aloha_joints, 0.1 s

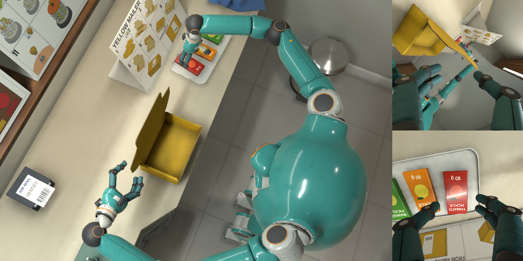R joints 77 64 -65 69 88 -85 -58, 561 -381 896, 0 0 -100, 19 98 0, 67, tips 0 -43 145, 12 42 147, -12 42 147. L joints 60 54 -20 66 128 -88 153, 549 202 1076, -2 -94 -33, 70 -25 67, 60, tips 0 39 145, 12 -38 146, -12 -38 146. Torso joints 473. Base. Camera 337 452 2390, 5 -34 -94, -92 -38 9
[1.049, 0.934, -0.349, 1.159, 2.234, -1.535, 2.678, 0.47, 0.000, 0.039, 0.145, 0.012, -0.038, 0.146, -0.012, -0.038, 0.146, 1.337, 1.119, -1.129, 1.197, 1.542, -1.479, -1.019, 0.53, 0.000, -0.043, 0.145, 0.012, 0.042, 0.147, -0.012, 0.042, 0.147, 0.473, 0.000, 0.000, 0.000]

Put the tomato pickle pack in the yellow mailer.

[1.050, 0.934, -0.349, 1.159, 2.234, -1.535, 2.678, 0.47, 0.000, 0.039, 0.145, 0.012, -0.038, 0.146, -0.012, -0.038, 0.146, 1.327, 1.112, -1.130, 1.192, 1.537, -1.467, -1.021, 0.54, 0.000, -0.043, 0.145, 0.012, 0.042, 0.147, -0.012, 0.042, 0.147, 0.473, 0.000, 0.000, 0.000]
